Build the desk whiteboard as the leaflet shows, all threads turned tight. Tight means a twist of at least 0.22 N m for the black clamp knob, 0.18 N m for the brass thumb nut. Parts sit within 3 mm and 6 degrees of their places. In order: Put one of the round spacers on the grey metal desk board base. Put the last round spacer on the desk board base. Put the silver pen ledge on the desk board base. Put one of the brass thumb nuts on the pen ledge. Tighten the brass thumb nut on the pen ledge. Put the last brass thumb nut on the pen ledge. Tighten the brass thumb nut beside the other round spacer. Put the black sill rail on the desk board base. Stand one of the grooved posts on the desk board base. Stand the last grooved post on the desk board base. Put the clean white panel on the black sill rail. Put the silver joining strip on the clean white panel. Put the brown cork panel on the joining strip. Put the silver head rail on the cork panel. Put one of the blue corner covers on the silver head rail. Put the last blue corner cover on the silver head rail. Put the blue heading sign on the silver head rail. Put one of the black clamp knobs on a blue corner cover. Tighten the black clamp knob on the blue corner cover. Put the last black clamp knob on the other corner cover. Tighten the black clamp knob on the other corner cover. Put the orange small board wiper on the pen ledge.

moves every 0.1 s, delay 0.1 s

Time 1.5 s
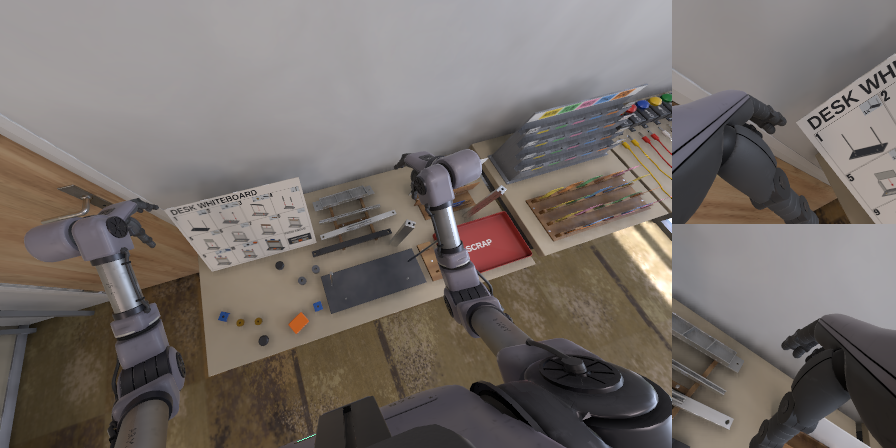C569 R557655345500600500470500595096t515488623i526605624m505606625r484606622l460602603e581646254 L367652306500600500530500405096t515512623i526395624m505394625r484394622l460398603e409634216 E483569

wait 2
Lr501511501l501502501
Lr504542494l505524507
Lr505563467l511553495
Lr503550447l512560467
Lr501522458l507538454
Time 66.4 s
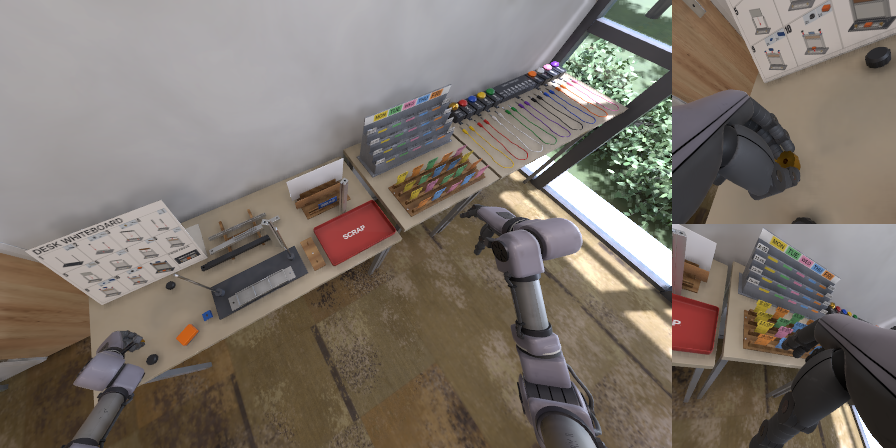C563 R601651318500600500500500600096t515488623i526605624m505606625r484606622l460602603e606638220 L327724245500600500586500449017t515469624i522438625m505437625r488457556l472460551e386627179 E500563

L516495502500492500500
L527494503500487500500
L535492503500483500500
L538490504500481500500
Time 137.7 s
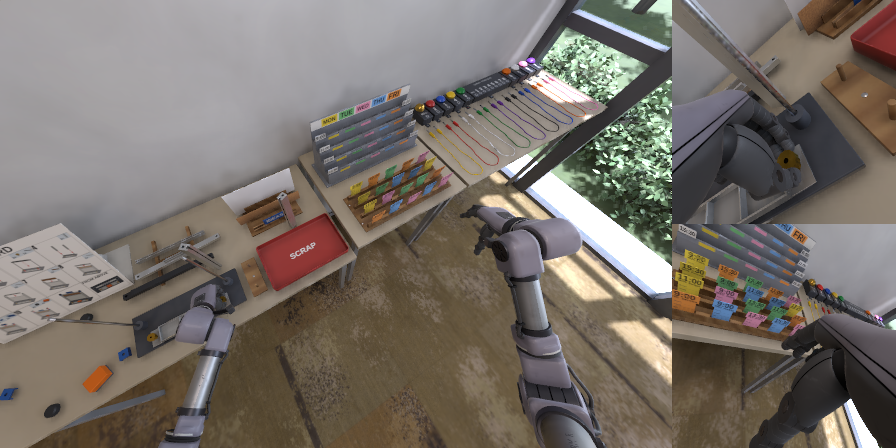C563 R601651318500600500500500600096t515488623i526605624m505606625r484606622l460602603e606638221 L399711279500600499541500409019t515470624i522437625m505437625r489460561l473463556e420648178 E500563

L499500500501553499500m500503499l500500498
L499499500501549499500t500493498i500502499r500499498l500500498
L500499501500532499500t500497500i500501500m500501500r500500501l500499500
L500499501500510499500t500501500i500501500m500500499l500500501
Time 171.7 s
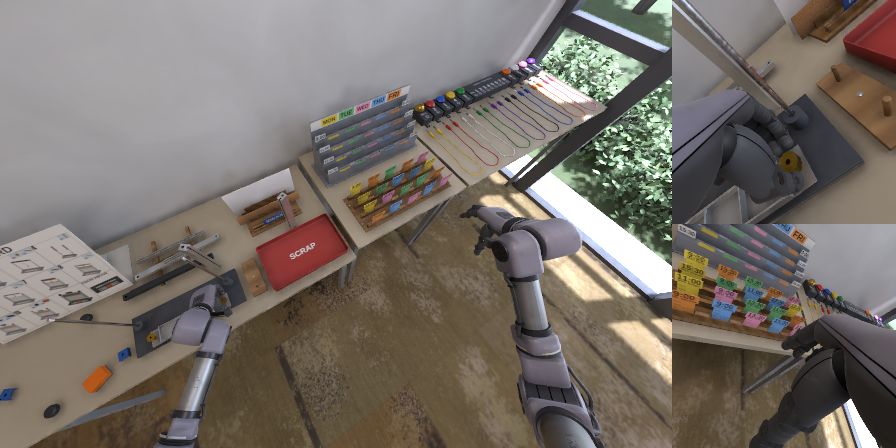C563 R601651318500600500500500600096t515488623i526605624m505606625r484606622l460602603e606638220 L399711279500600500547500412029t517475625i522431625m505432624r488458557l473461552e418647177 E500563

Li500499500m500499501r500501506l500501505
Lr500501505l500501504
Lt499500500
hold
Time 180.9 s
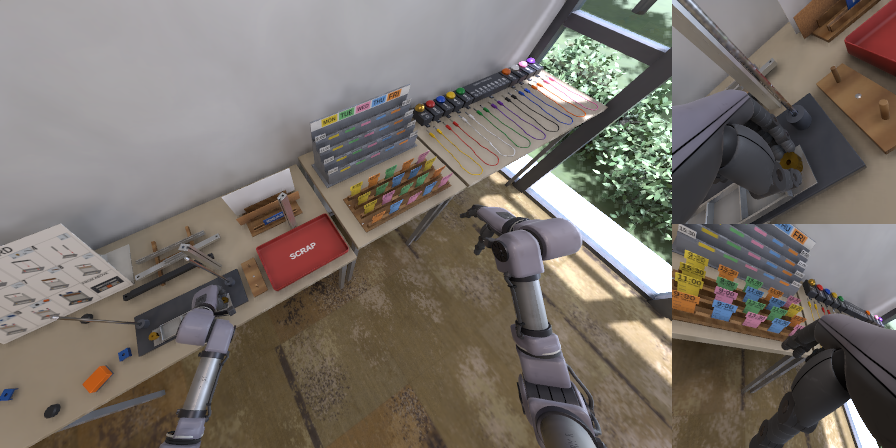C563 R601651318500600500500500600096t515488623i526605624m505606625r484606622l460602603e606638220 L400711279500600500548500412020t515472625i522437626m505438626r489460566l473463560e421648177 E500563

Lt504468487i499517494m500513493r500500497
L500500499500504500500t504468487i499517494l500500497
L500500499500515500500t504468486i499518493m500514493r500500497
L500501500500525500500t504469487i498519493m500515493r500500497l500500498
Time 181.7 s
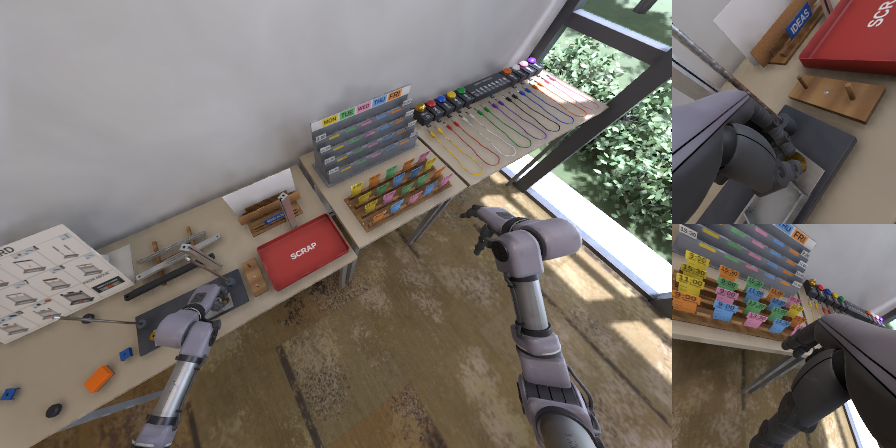C563 R600652318500600500500500600096t515488623i526605624m505606625r484606622l460602603e606638220 L400710279500600500494500400007t522464623i521442625m505442625r489460559l473463554e404640176 E500563

L503504499500528500500t497477490i499512496m500508495l500499498
L504504498500522499500t495480492i499511496m500506496l500499498
L505504498500512499500t494482493i499510497m500504497r500499499
Lt493484494i499509497m500503498l500499499
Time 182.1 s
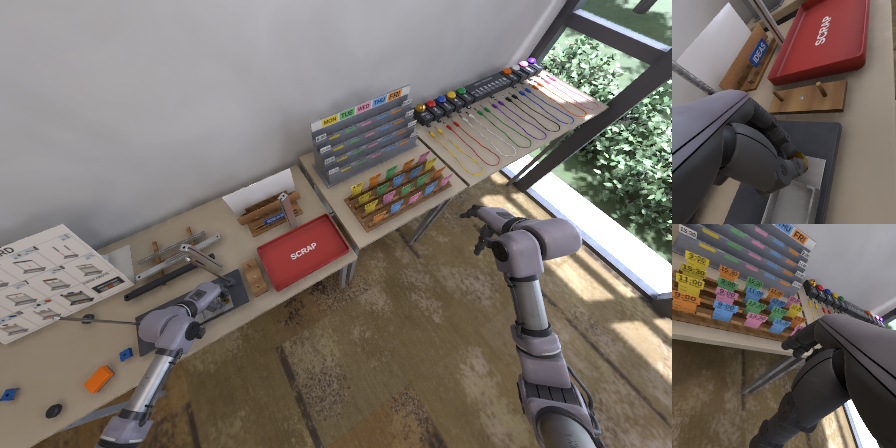C563 R600651318500600500500500600096t515488623i526605624m505606625r484606622l460602603e606638220 L399710279500600501466501406007t525465623i521442625m505443623r488459557l473461552e396636179 E500563

L504505497499502500500t493484494i499508497r500499499
Lt493485494r500499499l500499499
Ll500499499
L504505497499500500500t493486495i500506498m500502499r500499500l500499500
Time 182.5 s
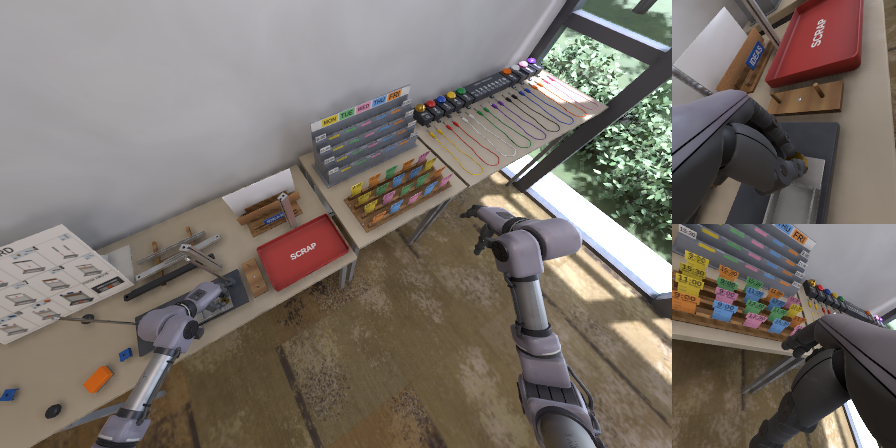C563 R600651318500600500500500600096t515488623i526605624m505606625r484606622l460602603e606638220 L400710279500600501464501407008t524465624i521442625m505443623r488458556l472460551e395636180 E500563

L505505497499498500500t492494497i500500499m500497500r500501503l500501503
L505506496499497500500t492505500i501492501m500490502r500501505l501503506
L504506496499496500500t493510501i501488501m500488502r500503507l500501505
L502505497500497500500t494512502i501486502r500502507l500501505
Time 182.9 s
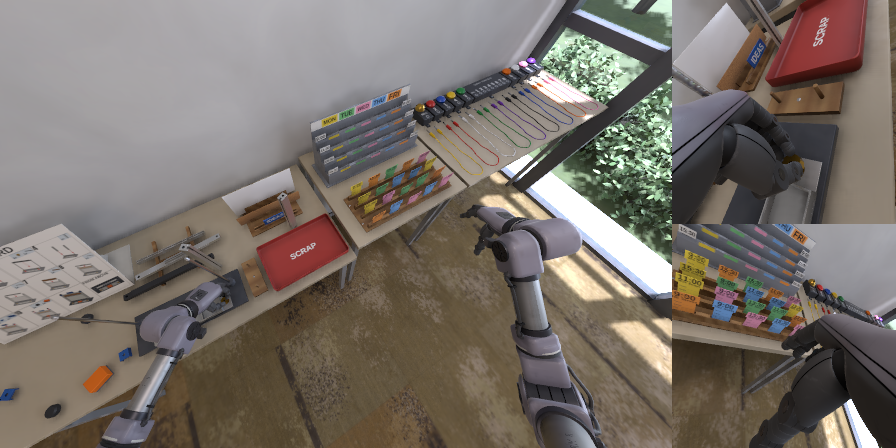C563 R601651318500600500500500600096t515488623i526605624m505606625r484606622l460602603e606638220 L401710278500600500468500405013t519466623i522440624m505437624r488459559l473462555e396637179 E500563

Lt496514502r500501505l500500504
Lt496514502i500498500r500500503
Lt496515502
Lt500503500
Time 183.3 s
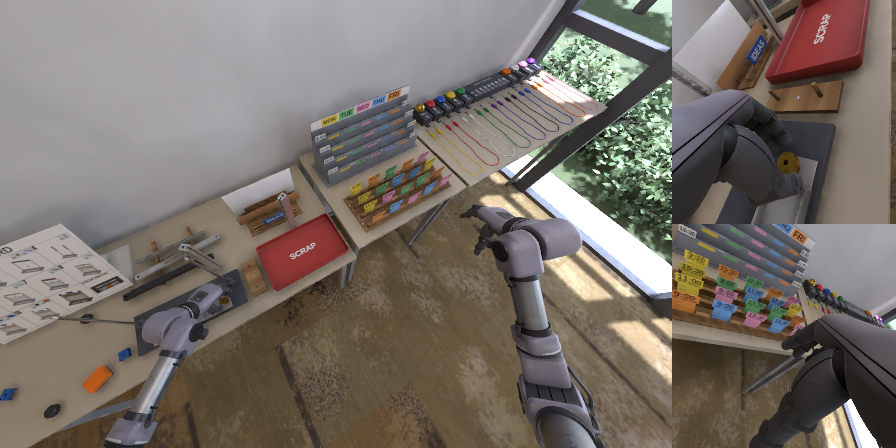C563 R601651318500600500500500600096t515488623i526605624m505606625r484606622l460602603e606638221 L401711278500600500470500405034t514479624i523429625m505430625r489460566l473462560e398637178 E500563

L500499502500500500500t501497500i500501500
Lt502495500
L500494500
L502487500t501500500i500498500m500498500
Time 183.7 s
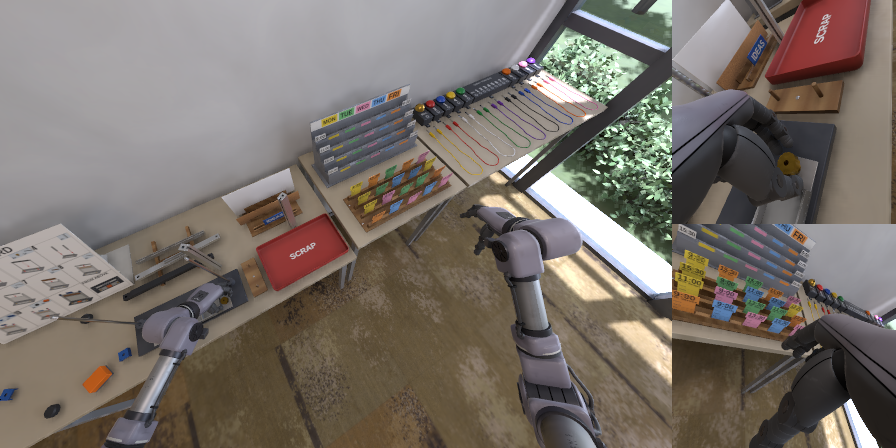C563 R601651318500600500500500600096t515488623i526605624m505606625r484606622l460602603e606638220 L401710278500600500470500405032t515477625i523430625m505430625r489460566l473462560e397637178 E500563

L508479499500499500500t500503500i500496500m500497500
L518473499500498500500i500497500m500497500
L528469498500497500500
L536469499500497500500
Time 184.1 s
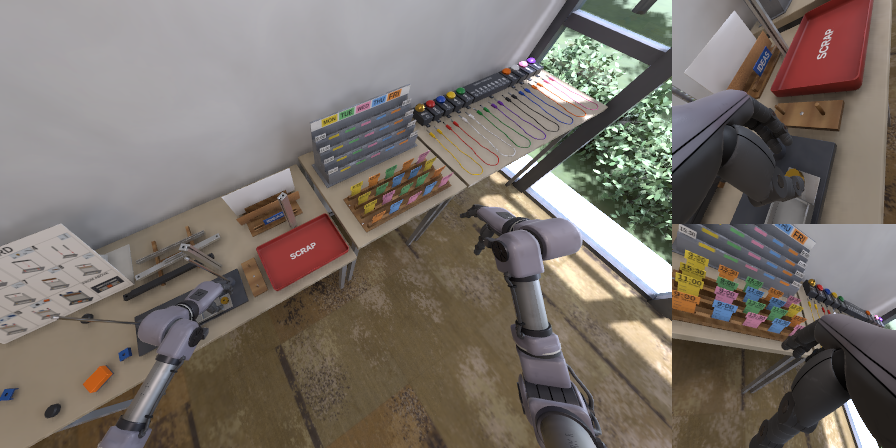C563 R601651318500600500500500600096t515488623i526605624m505606625r484606622l460602603e606638221 L406700278500600500472500404038t515480625i523427625m505427625r489460566l473462560e396635176 E500563

L540469499500497499500
L541468499500496499500
L539468499499496500500
L538467501499496500500
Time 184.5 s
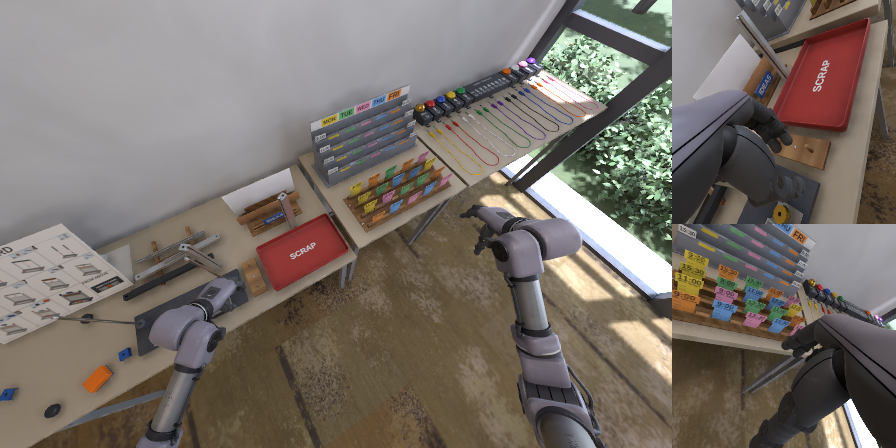C563 R601651318500600500500500600096t515488623i526605624m505606625r484606622l460602603e606638220 L423686277500600501478501403038t515480625i523427625m505427625r489460566l473462560e410642173 E500563

L534464506500496500500
L526464511500496500500
L513464518500495500500
L499468525499495500500
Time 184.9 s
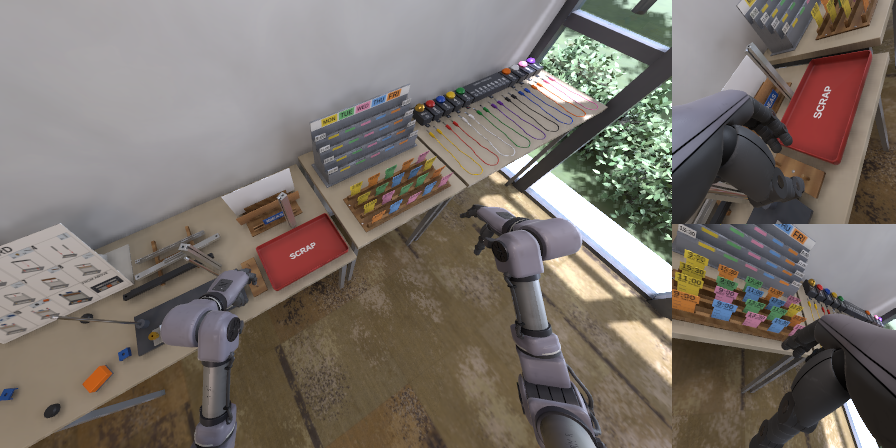C563 R601651318500600500500500600096t515488623i526605624m505606625r484606622l460602603e606638220 L436671280500600501484501401038t515480625i523427625m505427625r489460566l473462560e440653181 E500563

L483473531499495500500
L472479533500496500500
L466484533500496500500
L463487533500496500500
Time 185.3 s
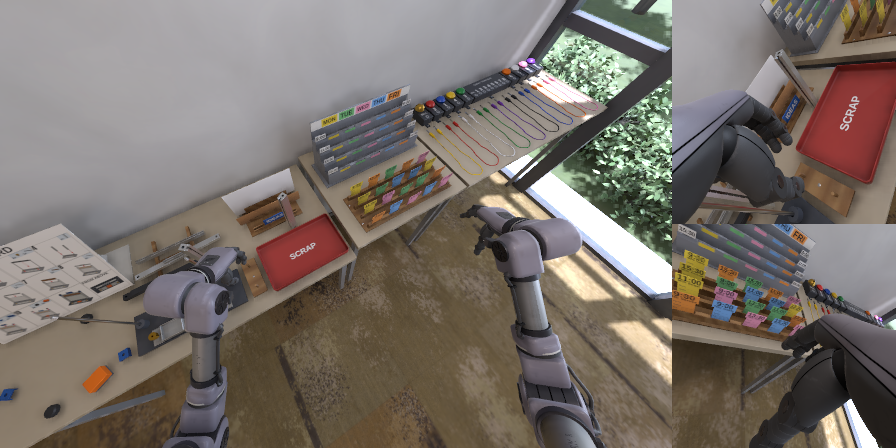C563 R601651318500600500500500600096t515488623i526605624m505606625r484606622l460602603e606638220 L428660294500600500491500400038t515480625i523427625m505427625r489460566l473462560e432655200 E500563

L462488532500497500500
L462489532501497500500
L464490531501496500500
L466490530501496500500
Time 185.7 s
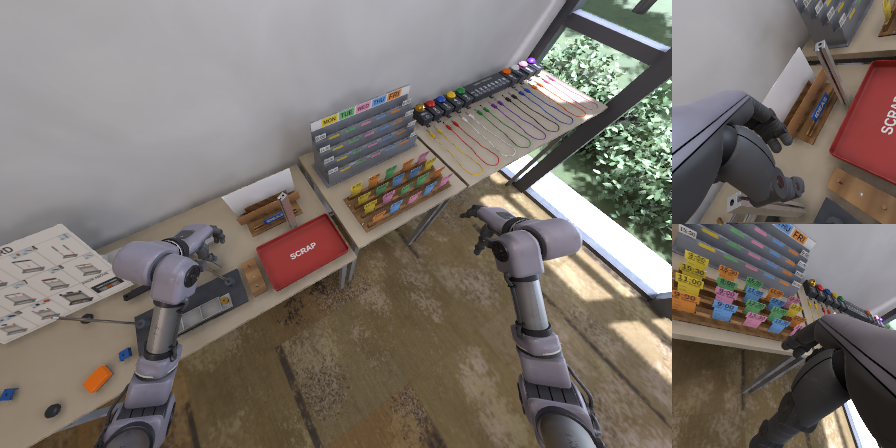C563 R601651318500600500500500600096t515488623i526605624m505606625r484606622l460602603e606638220 L411655308500600500497500400038t515480625i523427625m505427625r489460566l473462560e405645211 E500563

L474492523
L482495514500499500500
L491498506500499500500
L498499502
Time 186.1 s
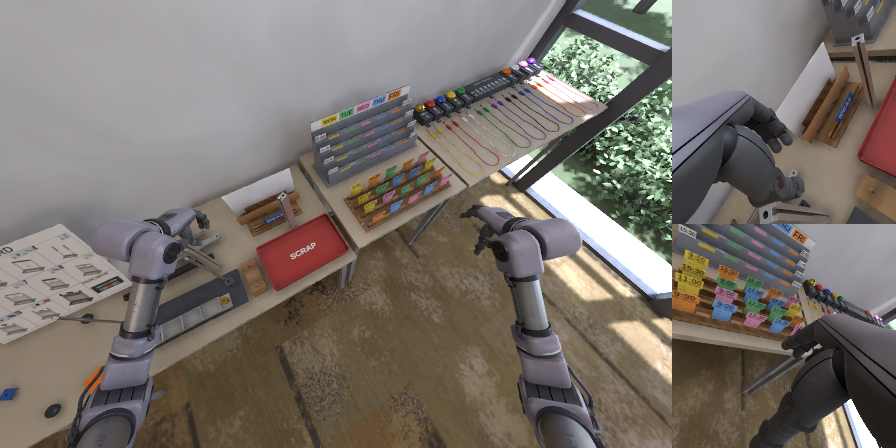C563 R601651318500600500500500600096t515488623i526605624m505606625r484606622l460602603e606638220 L401651317501600500500500400038t515480625i523427625m505427625r489460566l473462560e396638219 E500563

hold
hold
B500501500
B497506500
B490516500
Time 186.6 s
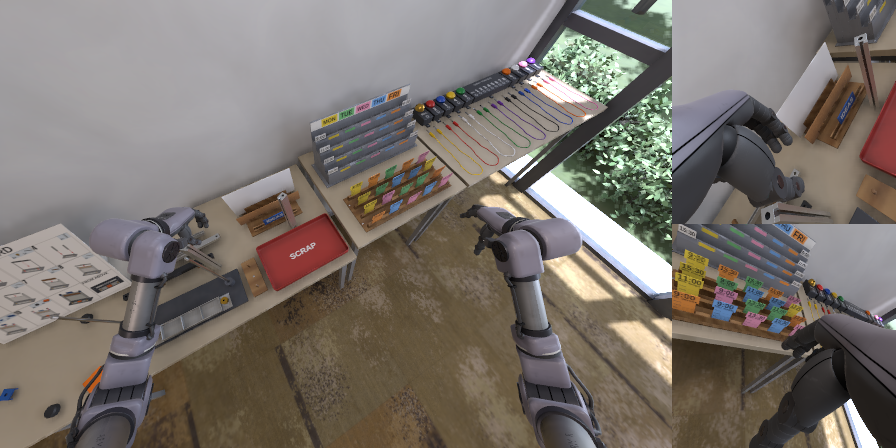C563 R601651318500600500500500600096t515488623i526605624m505606625r484606622l460602603e606638220 L401651317501600500500500400038t515480625i523427625m505427625r489460566l473462560e396638219 E500563

B483528501
B477539501
B472547501
B470551501
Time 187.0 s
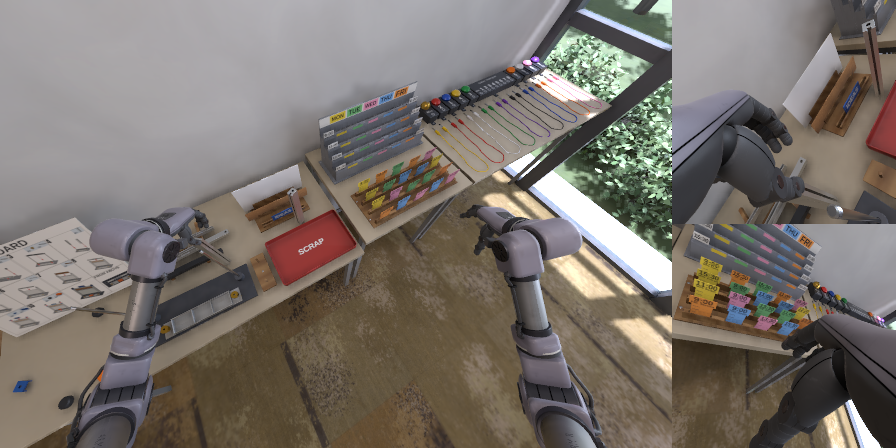C563 R601651318500600500500500600096t515488623i526605624m505606625r484606622l460602603e606638220 L401651317500600500500500400038t515480625i523427625m505427625r489460566l473462560e396638219 E500563

B471549501
B474544501
B479535501
B486524500
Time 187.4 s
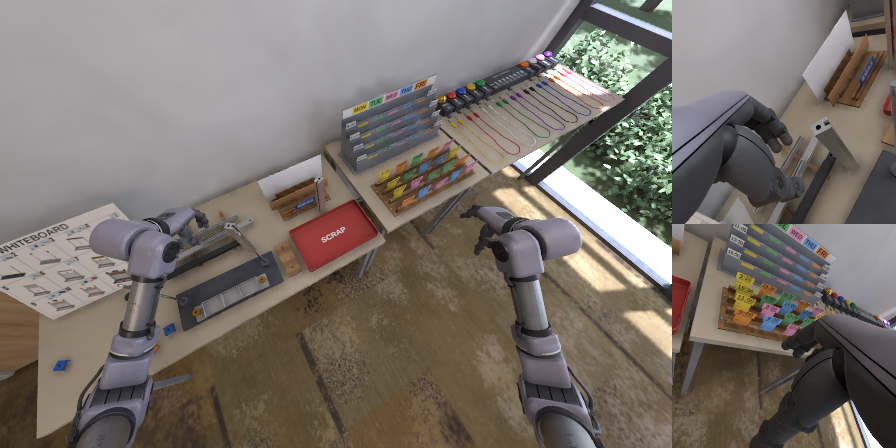C563 R600652318500600500500500600096t515488623i526605624m505606625r484606622l460602603e606638221 L401651317500600500500500400038t515480625i523427625m505427625r489460566l473462560e396638219 E500563

B493511500
hold
hold
hold
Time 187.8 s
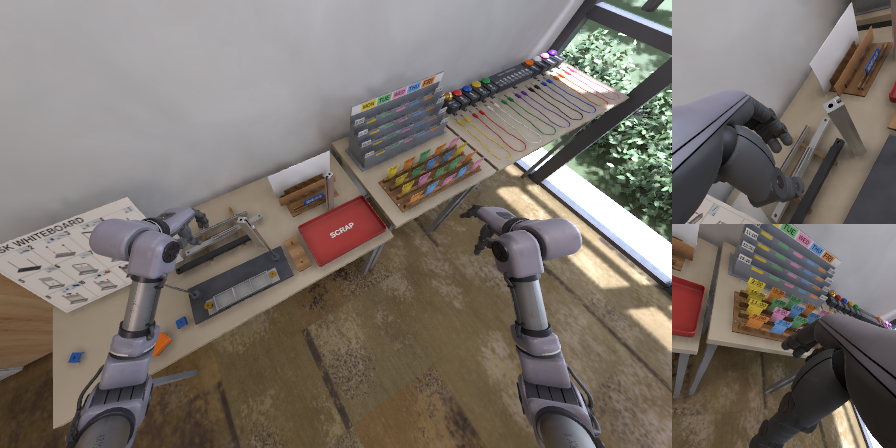C563 R601651318500600500500500600096t515488623i526605624m505606625r484606622l460602603e606638220 L401651317500600500500500400038t515480625i523427625m505427625r489460566l473462560e396638219 E500563

hold
hold
hold
L497508501500498500500
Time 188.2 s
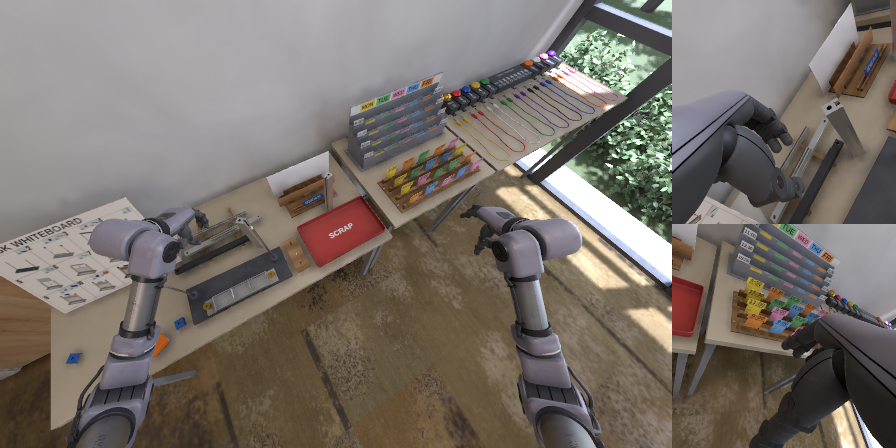C563 R601651318500600500500500600096t515488623i526605624m505606625r484606622l460602603e606638220 L401651317500600500500500400038t515480625i523427625m505427625r489460566l473462560e396638219 E500563

L493518503500495500500
L488532505501491500500
L483543507501487500500
L481549508501486501500
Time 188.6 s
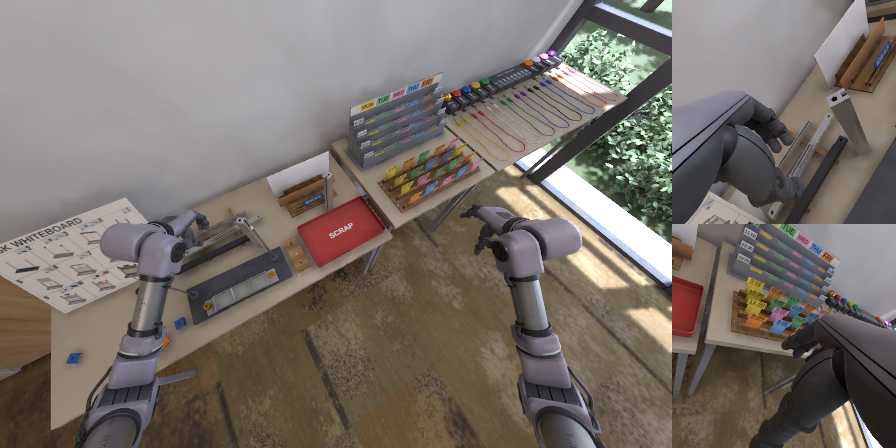C563 R601651318500600500500500600096t515488623i526605624m505606625r484606622l460602603e606638220 L398659318501600500508500400038t515480625i523427625m505427625r489460566l473462560e399641218 E500563

L481550508502486501500
L481551508502485501500
L480551508502485501500
L481550508502485501500
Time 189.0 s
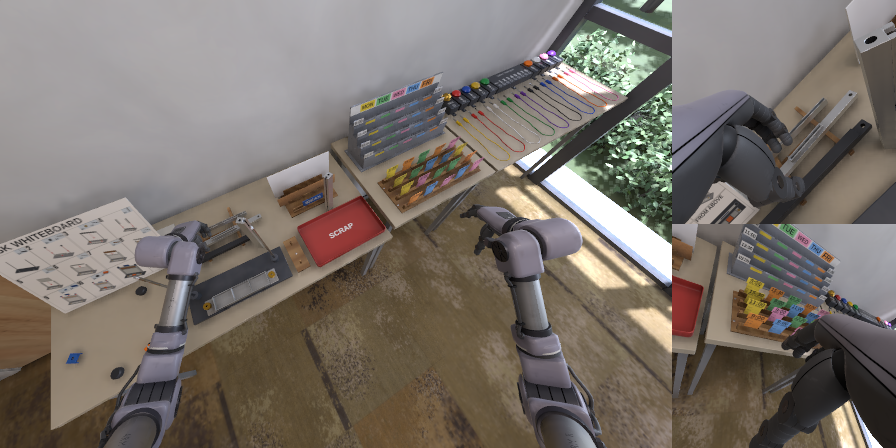C563 R601651318500600500500500600096t515488623i526605624m505606625r484606622l460602603e606638220 L389681322500600502529502404038t515480625i523427625m505427625r489460566l473462560e408646218 E500563

L482547507501486501500
L486536506501489501500
L491522504501493501500
L495511502
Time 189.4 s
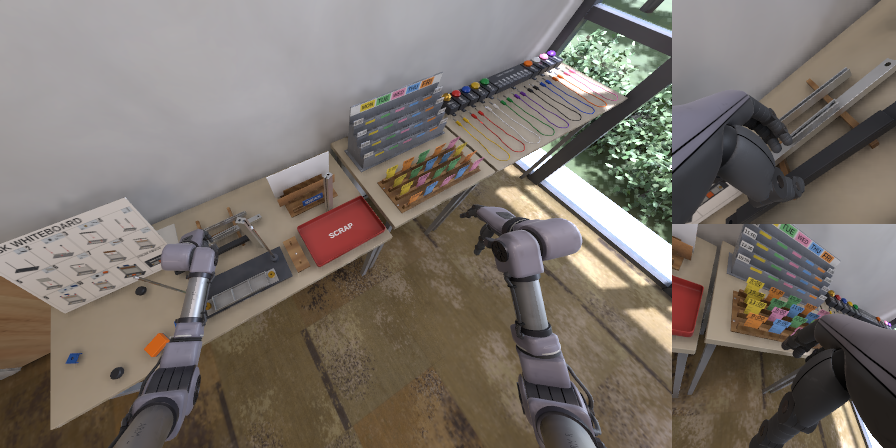C563 R601651318500600500500500600096t515488623i526605624m505606625r484606622l460602603e606638220 L382700325499600503547503412038t515480625i523427625m505427625r489460566l473462560e415647223 E500563

hold
hold
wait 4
L500500501
hold
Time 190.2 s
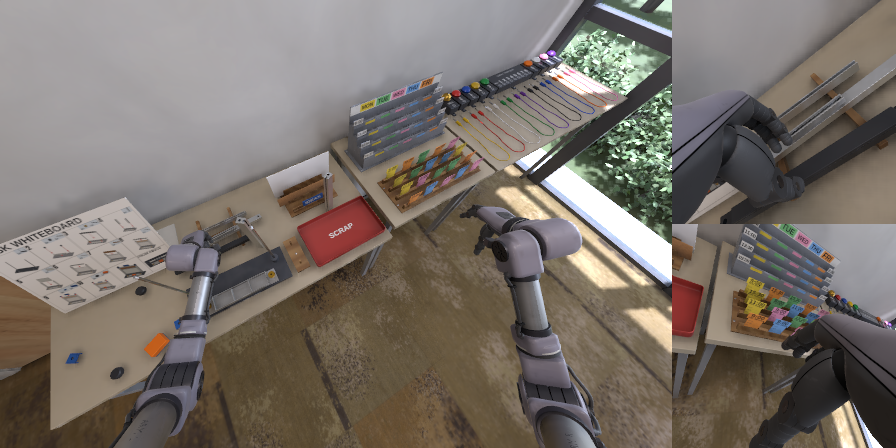C563 R601651318500600500500500600096t515488623i526605624m505606625r484606622l460602603e606638220 L381703325498600503550504413038t515480625i523427625m505427625r489460566l473462560e416647224 E500563

hold
hold
L500508500
L500516500
L501521499
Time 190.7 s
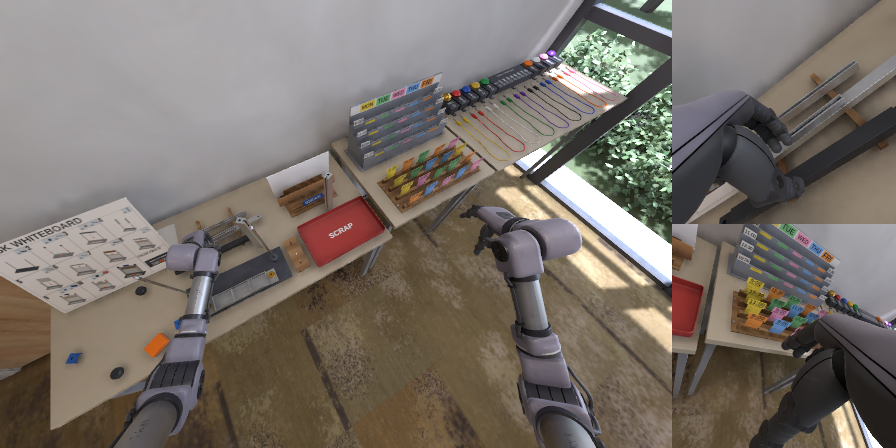C563 R601651318500600500500500600096t515488623i526605624m505606625r484606622l460602603e606638220 L380704326498600504550504413038t515480625i523427625m505427625r489460566l473462560e416647225 E500563

L500523499
L500519500
L500513501
L500507500
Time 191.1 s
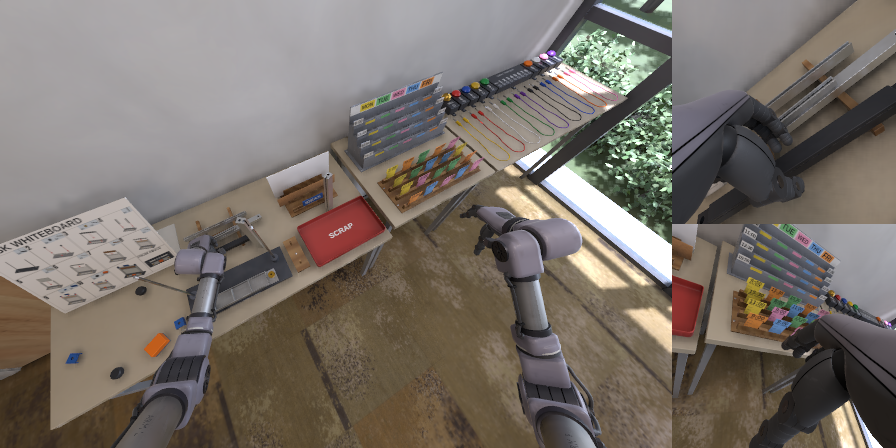C563 R601651318500600500500500600096t515488623i526605624m505606625r484606622l460602603e606638220 L381714326499600503550504413038t515480625i523427625m505427625r489460566l473462560e419648228 E500563

hold
hold
Lt500496500i500502500m500502500
Lt500493500i500505500m500505500
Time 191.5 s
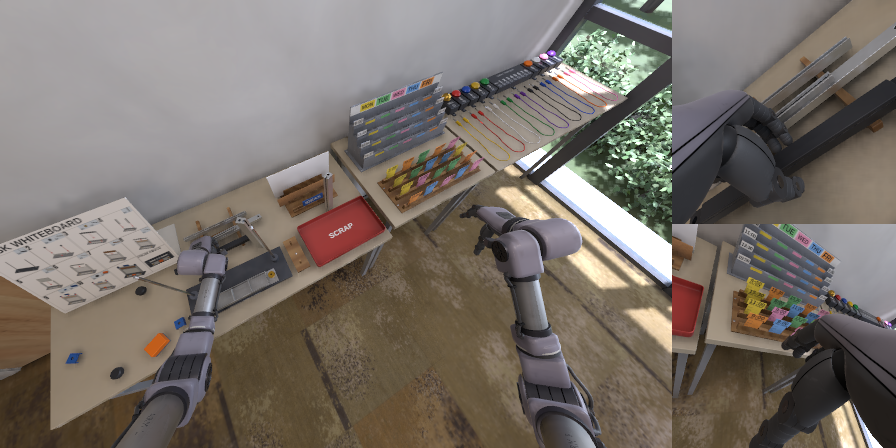C563 R601651318500600500500500600096t515488623i526605624m505606625r484606622l460602603e606638220 L381715326499600504550504413038t515480625i523427625m505427625r489460566l473462560e419647228 E500563

Lm500505500
Lt500494500i500505500m500505500
Lt500495500i500505500m500505500
Lt500495500i500505500m500505500
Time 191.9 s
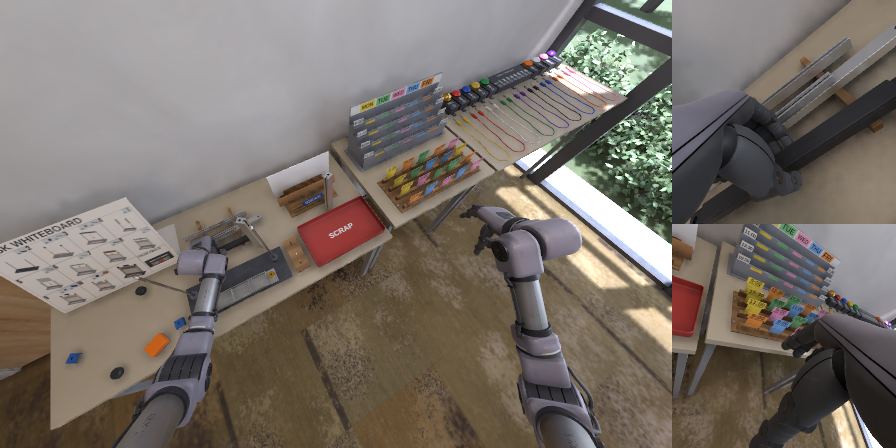C563 R601651318500600500500500600096t515488623i526605624m505606625r484606622l460602603e606638220 L381715326499600504550504413026t515473625i522432625m505432625r489460566l473462560e419647228 E500563

Lt500495500i500505500m500505500
Lt500499500i500501500m500501500
L500500500t501489497i500505499m500504498r500500499l500500499
Lt502478492i499510497m500509496r500500497l500500497
L500499500t503471488i499514495m500513494
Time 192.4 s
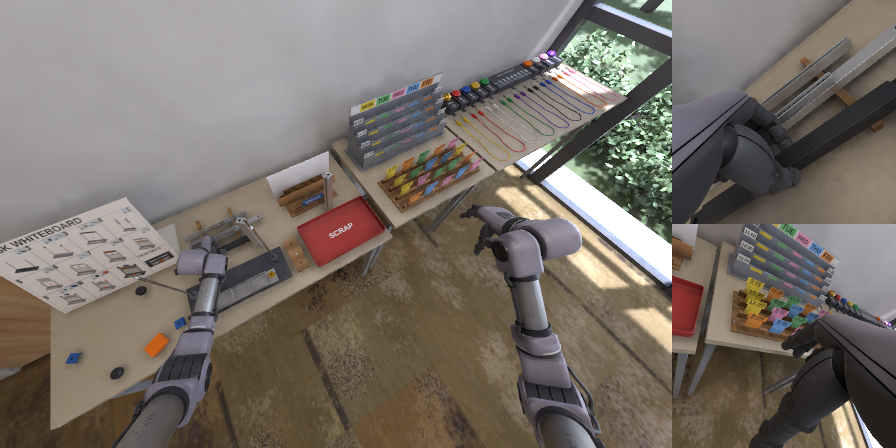C563 R601651318500600500500500600096t515488623i526605624m505606625r484606622l460602603e606638220 L381715326499600503550504413018t515469625i522436626m505436625r489460566l473462559e419647228 E500563

L500496500r500500497l500500497
L500493501i499516495m500515494r500500497l500500498
L499487501t504473489l500500498
L500481500r500500497l500500498
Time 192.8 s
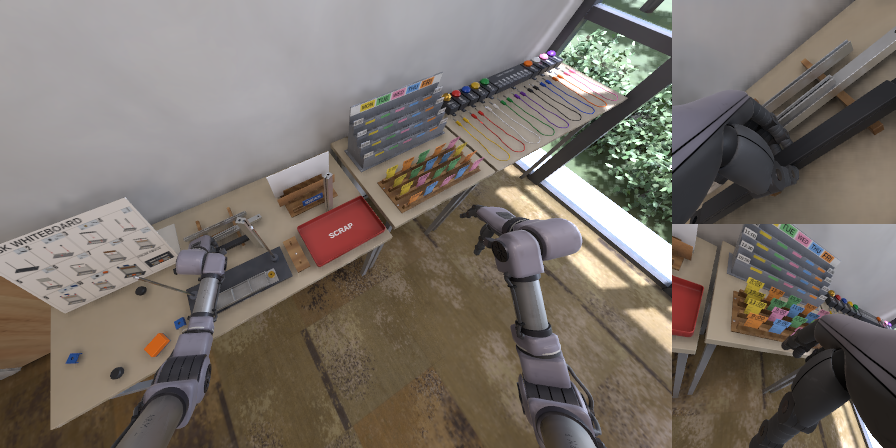C563 R601651318500600500500500600096t515488623i526605624m505606625r484606622l460602603e606638221 L381713326499600503550504413016t514467624i522436626m505436625r489460561l473462556e419648228 E500563

L500482500
L500487500r500499497l500499498
L500493500
hold
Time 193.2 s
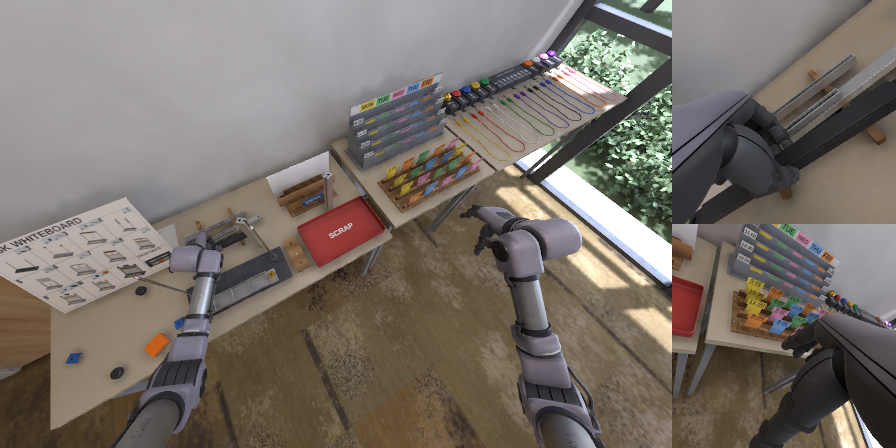C563 R601651318500600500500500600096t515488623i526605624m505606625r484606622l460602603e606638220 L381706326498600504550504413016t514468624i522437626m505437625r488459558l473461553e417648225 E500563

Lr500499498l500499498
hold
L499498501
L499492501r500498499l500499499
L500482500
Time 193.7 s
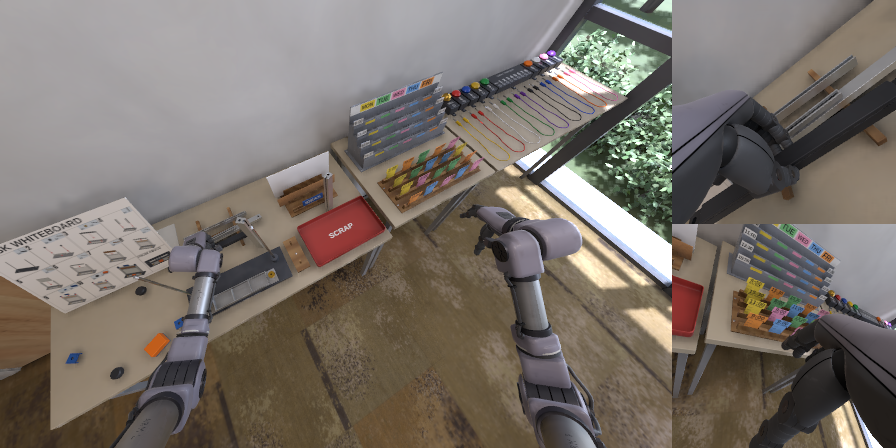C563 R601651318500600500500500600096t515488623i526605624m505606625r484606622l460602603e606638220 L380705326498600504550504413016t514468624i522437626m505437625r488458556l472460551e416647225 E500563

L500468500
L500456500
L499449501
L500447500500500500500
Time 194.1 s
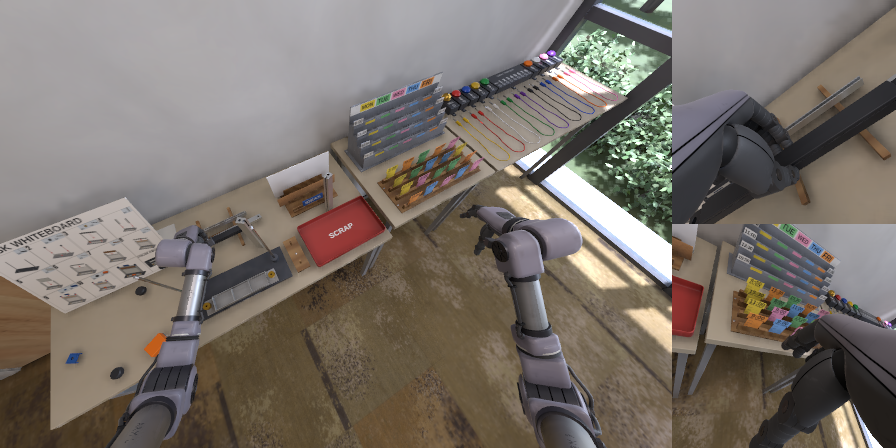C563 R601651318500600500500500600096t515488623i526605624m505606625r484606622l460602603e606638220 L381690326498600504550504413016t514468624i522437626m505437625r488457555l472460550e413647223 E500563

L500446500
L500447499
L503446497500500500500
L507447494
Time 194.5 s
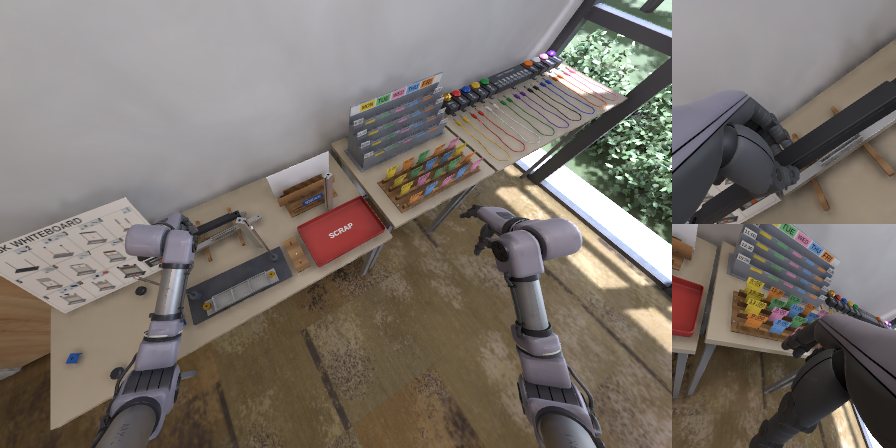C563 R601651318500600500500500600096t515488623i526605624m505606625r484606622l460602603e606638220 L381667325498600504550505413016t514468624i522437626m505437625r488457555l472460550e406643224 E500563

L512450489
L516452485
L520456481499501500500
L524460477
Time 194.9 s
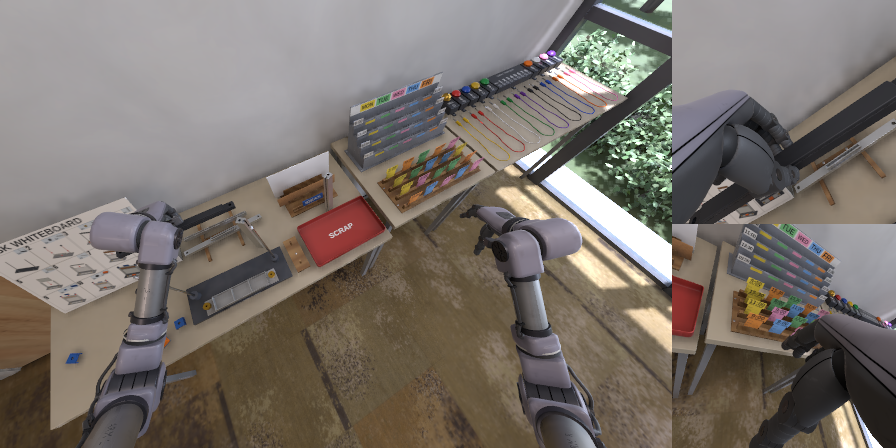C563 R601651318500600500500500600096t515488623i526605624m505606625r484606622l460602603e606638220 L387646320498600504550505413016t514468624i522437626m505437625r488457555l472460550e400639225 E500563

L529470472500502499500
L532483470
L532494470500501499500
L528502475500501499500
